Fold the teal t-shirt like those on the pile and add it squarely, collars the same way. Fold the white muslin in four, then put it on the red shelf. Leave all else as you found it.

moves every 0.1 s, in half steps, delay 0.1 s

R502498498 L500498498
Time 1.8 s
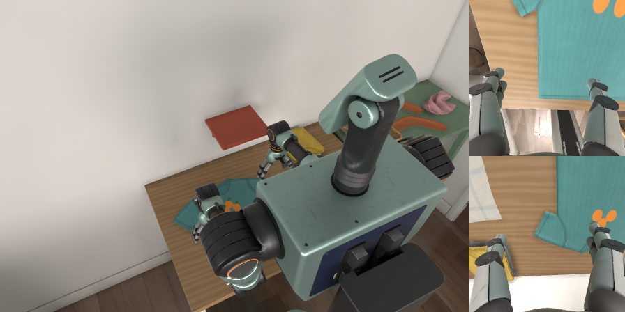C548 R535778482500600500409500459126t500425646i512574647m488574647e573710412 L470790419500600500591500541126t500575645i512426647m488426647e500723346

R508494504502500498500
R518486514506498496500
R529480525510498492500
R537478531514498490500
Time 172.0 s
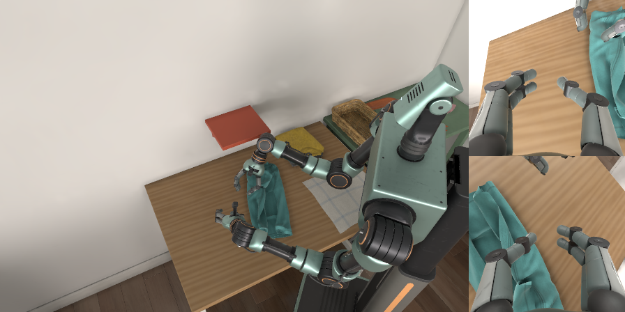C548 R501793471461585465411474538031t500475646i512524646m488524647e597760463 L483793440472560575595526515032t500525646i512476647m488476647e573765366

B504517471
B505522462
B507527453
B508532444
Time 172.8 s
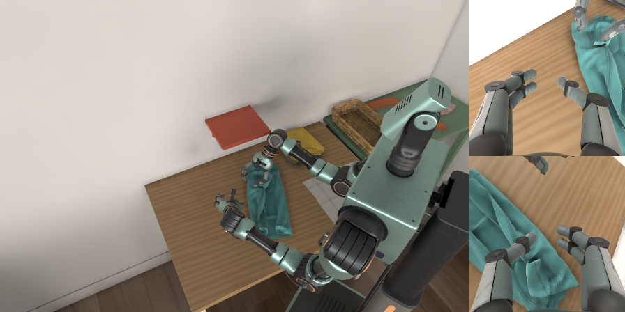C548 R510793484453585477424474560031t500475646i512524646m488524647e600760451 L484793459492560580596526490032t500525646i512476647m488476647e552765364

B512545420
B513546418
B513546417
B512544421
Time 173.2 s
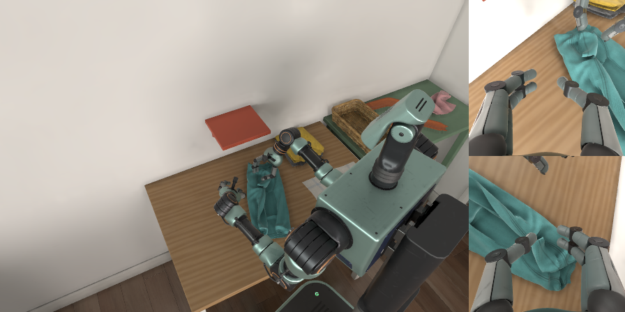C548 R521793493449585489441474576031t500475646i512524646m488524647e601760440 L490793475511560579591526467032t500525646i512476647m488476647e533765367

B512543423
B511541426
B510537435
B509535439
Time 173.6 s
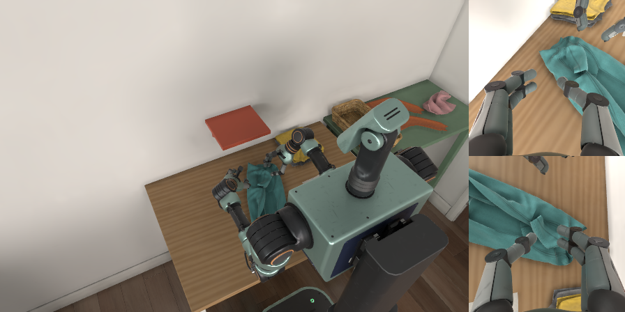C548 R533793499448585501460474588031t500475646i512524646m488524647e599760429 L499793489529560574581526447032t500525646i512476647m488476647e516765374

B508530446
B506524456
B504520465
B503515473
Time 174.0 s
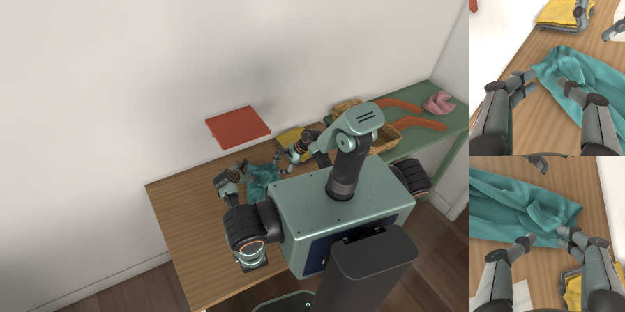C548 R542793502448585509474474593031t500475646i512524646m488524647e596760422 L507793497541560569571526435032t500525646i512476647m488476647e505765381

B502509483
hold
hold
L504498500 B500500500
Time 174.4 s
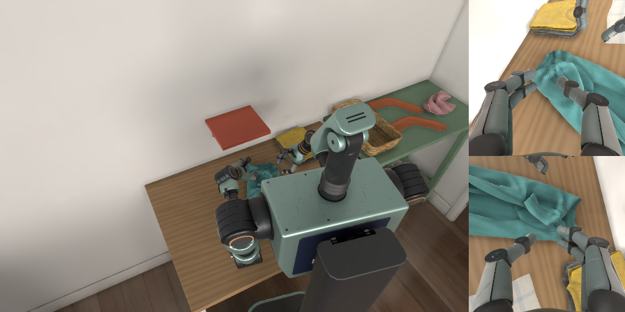C548 R546793502449585512480474595031t500475646i512524646m488524647e594760420 L510793500545560566568526431032t500525646i512476647m488476647e502765383

R500502504500502498500 L504502506
R494506510498502496500 L504506514498500500500
R488512518496504494500 L505512524
R485516524496506494500 L511516532498498500500
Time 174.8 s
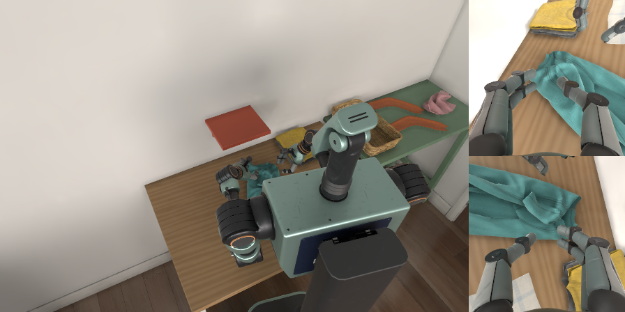C548 R546794504450586512480475595031t500475646i512524646m488524647e594759421 L511794501545560566568526431032t500525646i512476647m488476647e502764385

R485522526496506492500 L513522536500500498500
R487526528496508490500 L513524538502500498500
R487530528494508490500 L509530536
R485532528494508490500 L509532534502498500500
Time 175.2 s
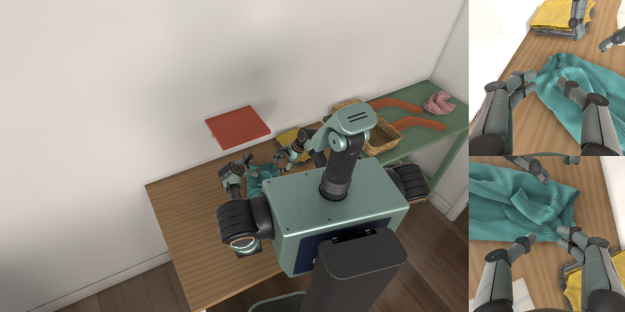C548 R542799509456589511483480596031t500475646i512524646m488524647e590756427 L513799509545560566568525431032t500525646i512476647m488476647e502762392

R487534526496508488500 L509534532496496500500
R489536524496510488500 L509536532488494502500
R493536522496510488500 L505534526486494504500
R496534518494510488500 L504532518488494506500
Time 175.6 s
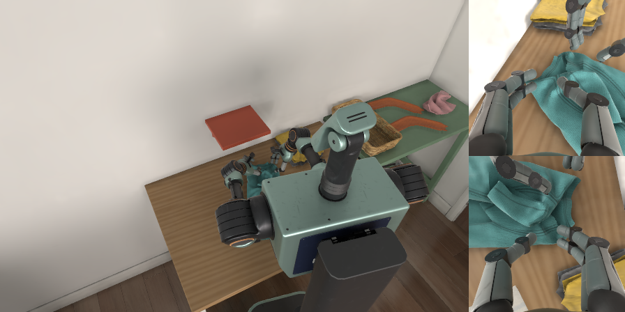C548 R540807515464593510488485598031t500475646i512524646m488524647e586750434 L515807517544563565570522432032t500525646i512476647m488476647e501758401

R496528510494506492500 L502528512492496504500
R498518504496504494500 L500518506496498502500
R500508500 L498508502
R500500498
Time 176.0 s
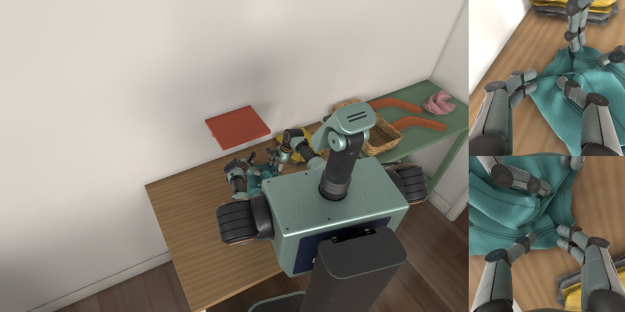C548 R539814519471595507492490599031t500475646i512524646m488524647e584744441 L515813521540568562571519432032t500525646i512476647m488476647e500754407

hold
hold
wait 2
L502496498
hold
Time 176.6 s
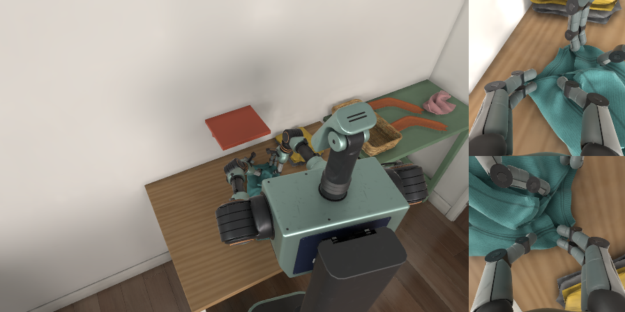C548 R539814519471596507492490599031t500475646i512524646m488524647e584744441 L515814521540568562571519432032t500525646i512476647m488476647e500754408

L502498498
hold
hold
hold
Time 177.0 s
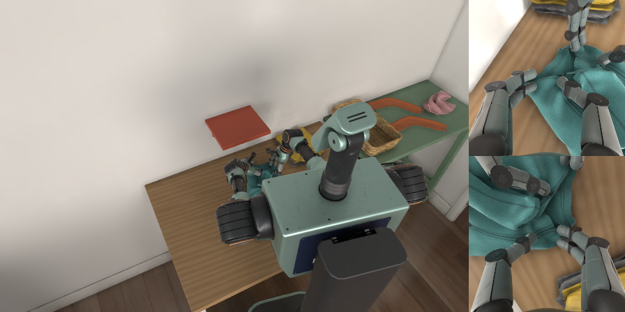C548 R539814519471596507492490599031t500475646i512524646m488524647e584744441 L515814521540568562571519432032t500525646i512476647m488476647e500754408

R500500498 L500498498
R500506498 L500504496
R498510498 L498508496
R498510498 L498508496
R498508498 L498506496
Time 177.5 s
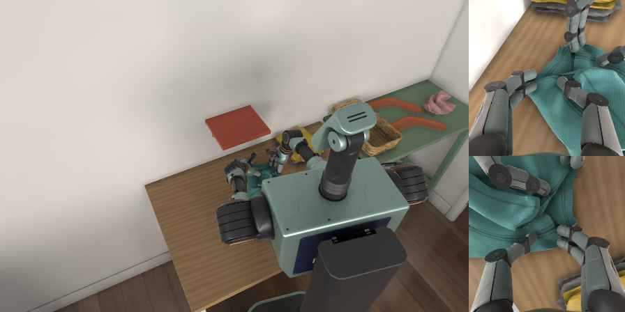C548 R539816519471596507492490599031t500475646i512524646m488524647e584743442 L515815521540568562571520432032t500525646i512476647m488476647e500754408

R498506498 L500504498
R500506498 L502502500
L504502502
L504504504
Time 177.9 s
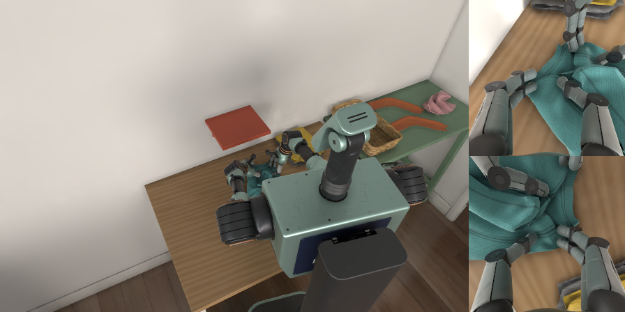C548 R538816519471596507492490599031t500475645i512524646m488524647e584742443 L515816520540568562571520432032t500525646i512476647m488476647e500754408

hold
L502504502
R500506496
L502504500
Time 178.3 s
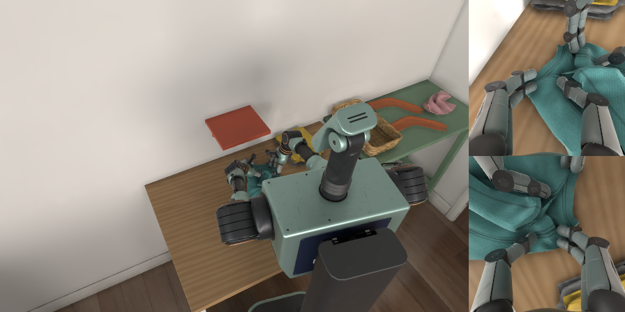C548 R538816519471596507492490599031t500475645i512524646m488524647e584742443 L515816521540568562571520433032t500525646i512476647m488476647e499753410

Rt500499500
hold
Lt500501500
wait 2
Rt500503501i500495500m500495500 Lt500495500i500506500m500505500
hold
Rt500504501m500495500 L502504500m500505500
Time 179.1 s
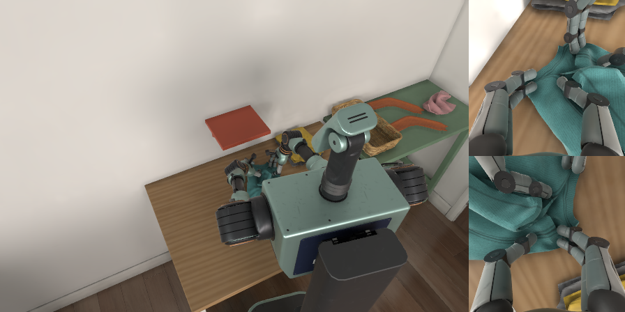C548 R538817519471596507492490599030t500476645i512523647m488523647e584742443 L516817522540568562571520433031t500524645i512477647m488477647e499753410

Rt500504500i500495500m500495500 Lt500495500i500506500m500506500
Rt500505500i500495500m500495500 L502506498t500495500i500506500m500506500
R502506498t500505500i500495500m500495500 L502506498498500500500t500495500i500506500m500506500
Ri500495500m500495500 Lt500495500i500506499m500506499
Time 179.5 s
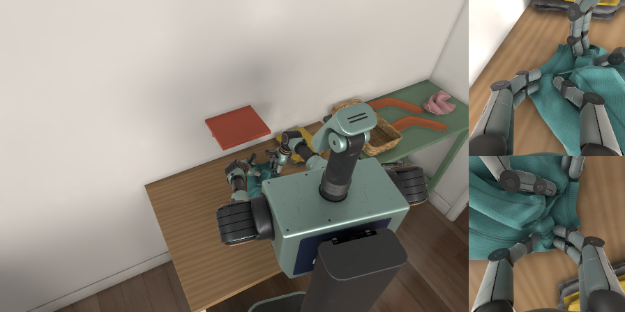C548 R538817519471596507492490599019t500481645i512517647m488517647e584742443 L515816522540567562571520433019t500518645i512484647m488480647e499752410

Rt500504501i500495500m500494500 L504508496t500495500i500506499m500501499
R502506498t500504501i500495500m500494500 Lt500495500i500505500
Ri500495500m500494500 Lt500495500i500505500
Rt500505500i500495500m500494500 Lt500495500i500504500
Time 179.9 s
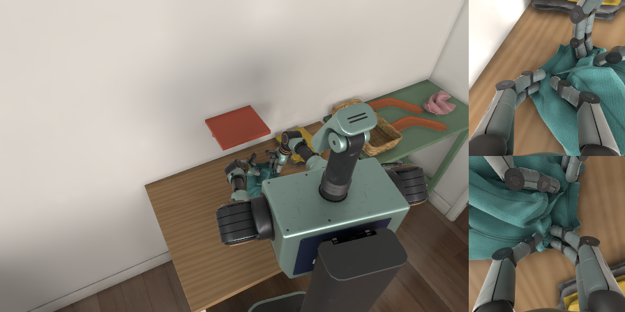C548 R538817519471595507492490599009t500486646i512512647m488512647e584742443 L515817522539568562571520433010t500513646i512490646m488481647e499752411

Rt500506500i500494500m500493500 L504508498t500495500i500505500m500501500
Ri500494499m500493499 Lt500495500i500505500m500500501
R502508498t500501499i500493499m500492499 Lt500495500i500505500
Rt500500499i500493499m500497499 Lt500494500i500505500m500499501
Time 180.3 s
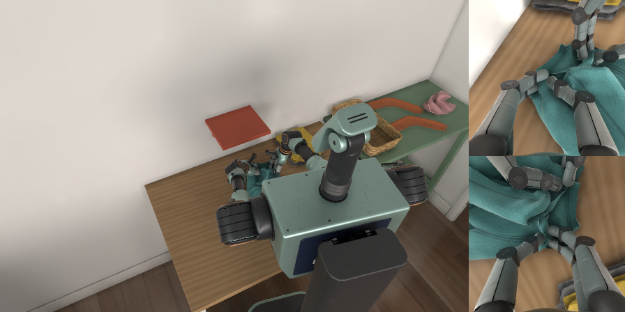C548 R538816519471595508492490599002t500489646i512508648m488508648e584742443 L516817522539568562571520433003t500507646i512495647m488480646e499752411

R502508496i500493499 Lt500498499i500502499m500501500
Rt500504499i500497498m500496498 Lt500494497i500505498m500505499
Rt500508497i500495497m500493497 Lt500491495i500508496m500508498
Rt500510496i500494496m500491496
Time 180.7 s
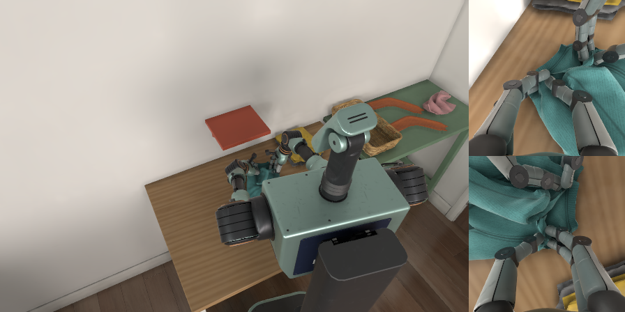C548 R538817519471595508492489599001t500488646i512505648m488506647e584742443 L516817522539568562571520433000t500505646i512497647m488480646e499752411

L504508496
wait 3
L504510494
R502508496
hold
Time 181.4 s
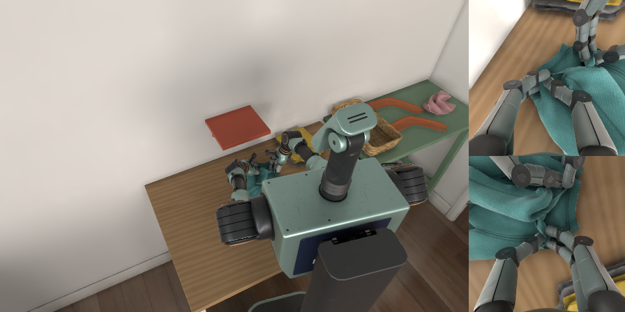C548 R538817519471595508492489599000t500489645i512506647m488505647e584742443 L516817523539567562571521433000t500503645i512497647m488483645e499752411

hold
L504510496
hold
hold
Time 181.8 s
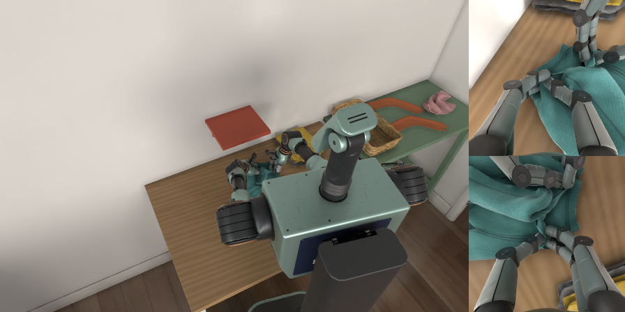C548 R538817519471595508492489599000t500489645i512506647m488505647e584742443 L516817523539567562571521433000t500503645i512497647m488483645e499752411

hold
Rt500510496i500493497m500492497 Lt500492496i500509496m500506499
R502506496t500513494i500490495m500489495 Lt500489494i500511495m500508498
R502504496t500514494 L504508492i500512495m500509498
Lt500489494
R504504494
hold
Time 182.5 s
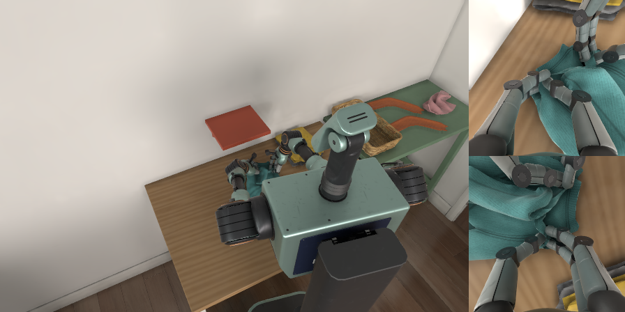C548 R538817519471595508492490599000t500490645i512505646m488504647e584742443 L516817523539568562571521433000t500501644i512497647m488485645e499752411

hold
R502504496
hold
R502502496
R502498494 L502502492
R504490494500500504500 L502494490500502498500
R504478492502498506500 L500484488504502496500
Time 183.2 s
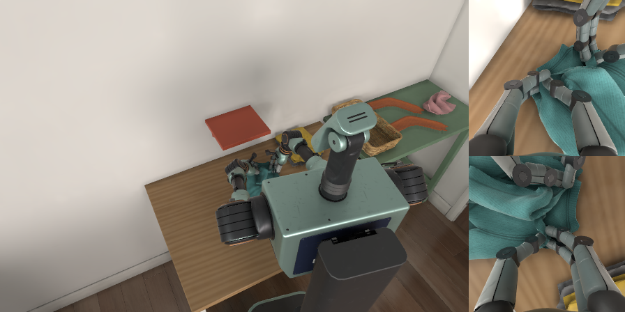C548 R538816519471595508492490599000t500490645i512505646m488504647e584742442 L516816523540568562571520433000t500501644i512497647m488486645e499752411

R504468490504496508500 L498472488508502496500
R504462488508496512500 L496462486510502496500
R506460488510494514500 L494458484512504496500
R508460486508494514500 L495460480514504496500
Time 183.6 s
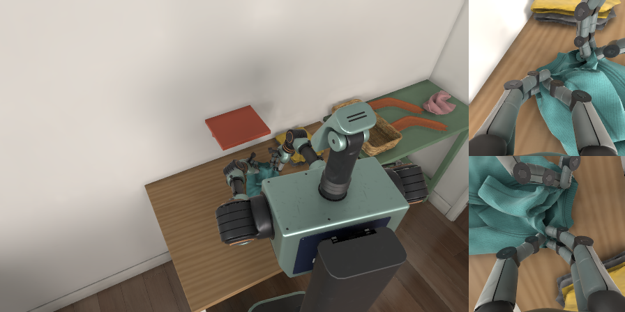C548 R539810517464593511491485598000t500491645i512505646m488504647e586748437 L515810520543563565570522433000t500502644i512498647m488487645e500755406

R508462484504494514500 L493464478518502496500
R508464482500496512500 L493466476516502496500
R506466482498496510500 L491466474512504496500
R508470480498496510500 L491468474508504496500
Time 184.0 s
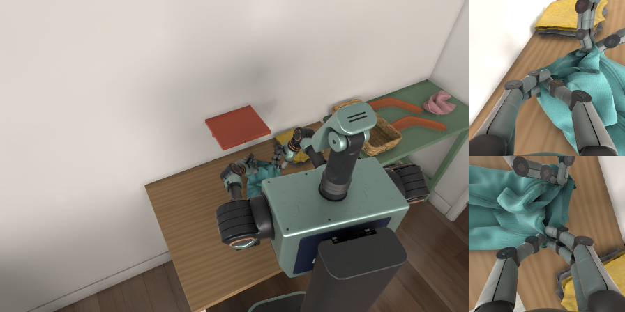C548 R540802514455589511489482598000t500491645i512505646m488504647e589753432 L514803516545554571569528434000t500502644i512498647m488487645e500760397

R508474480502496510500 L491476474506504496500
R508480482502496508500 L493482478504504496500
R504486488502498506500 L496486484502504496500
R502492494 L498490492
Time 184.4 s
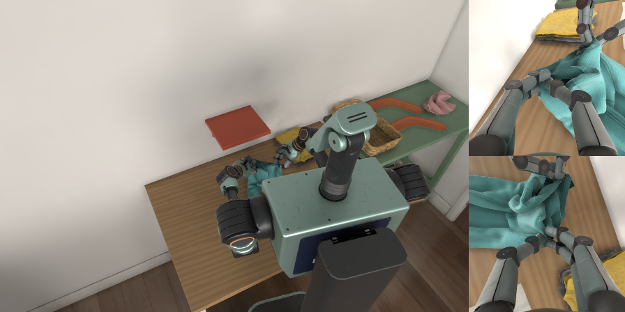C548 R542797511449585510487480597000t500491645i512505646m488504647e592756428 L512798511549550571568529433000t500502644i512498647m488487645e499762391

L498496496
R500498498
hold
hold
hold
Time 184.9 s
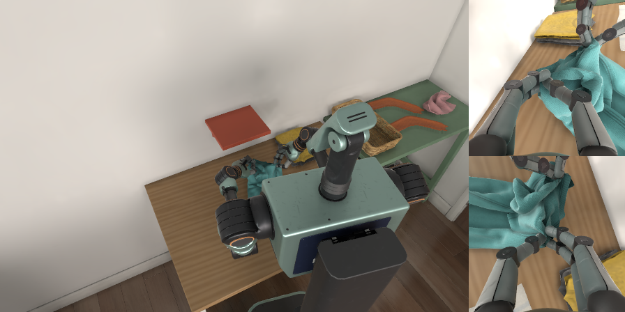C548 R542797510448585511487480597000t500491645i512505646m488504647e593756428 L512797511550550571568529433000t500502644i512498647m488487645e498763391

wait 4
R502496498 L500496496
R504488494500498502500 L498488492
R506478486502498504500 L494476486502500500500
R509466478504498508500 L491462476504500502500
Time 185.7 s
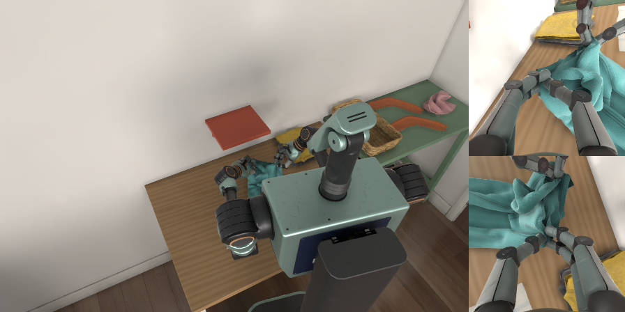C548 R542795510447584510487480597000t500491645i512505646m488504647e593756427 L511796510550550571568529433000t500502644i512498647m488487645e498763390

R511456470504496510500 L489450466506500502500
R513452462504496510500 L489446456506500502500
R513452454506496510500 L487444450508500500500
R513458448506494512500 L487450444508500500500
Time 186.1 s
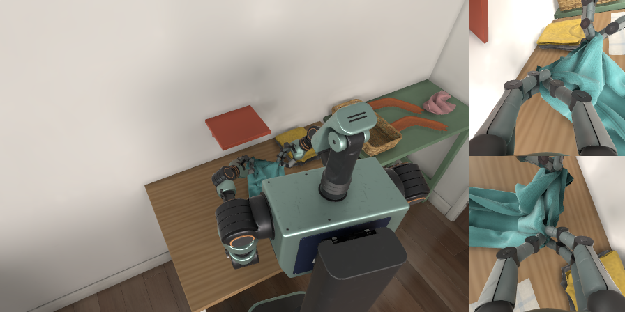C548 R544786503441580512486476596000t500491645i512505646m488505647e596759422 L509786502549548573568532434000t500502644i512498647m488487645e499765383

R513464442506494512500 L488454438508502502500
R512470438506496510500 L490458434508502502500
R510476436506496510500 L494466430508500500500
R510482430506496510500 L496476426508500500500
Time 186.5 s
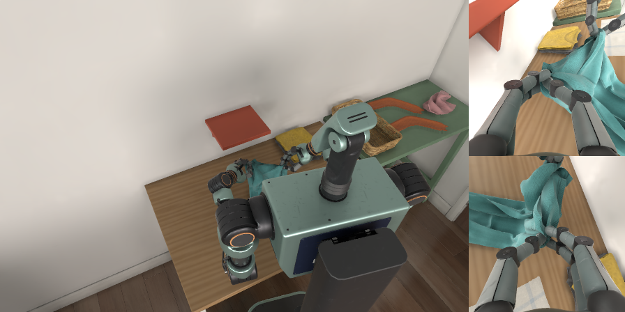C548 R547779491435575514485470594000t500491645i512505646m488505647e600764412 L506776489549544576567537436000t500501644i512498647m488487645e497767371

R510490428506498510500 L498484424508500502500
R508498432506498508500 L500496430506500502500
R506504440506498506500 L502504438506500500500
R503506454504498506500 L503506452
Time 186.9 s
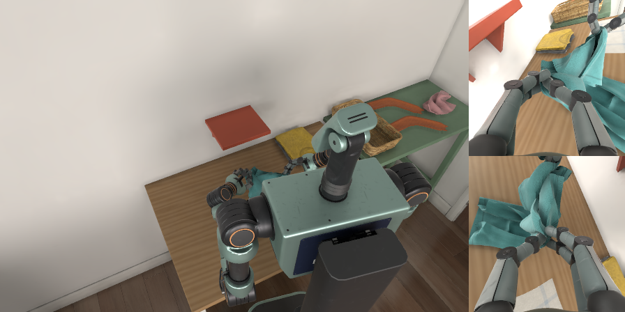C548 R548777477430570516486465592000t500491645i512505646m488505647e603767397 L506774474548541578567541438000t500501644i512498647m488487645e495767354

R503508466 L503508464
R502504482 L502504482502500500500
hold
hold
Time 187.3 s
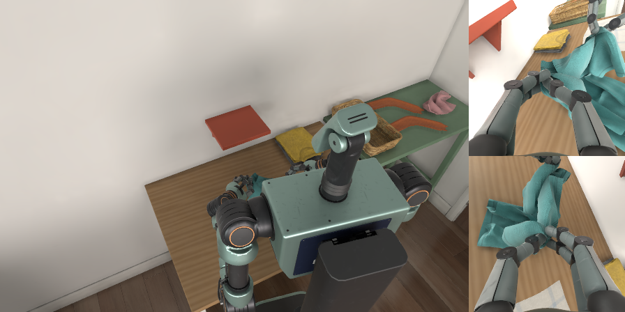C548 R549779471428568516486463592000t500491645i512505646m488505647e604767388 L507776467548539579567542438000t500501644i512498647m488487645e494765345

hold
hold
hold
L500498498
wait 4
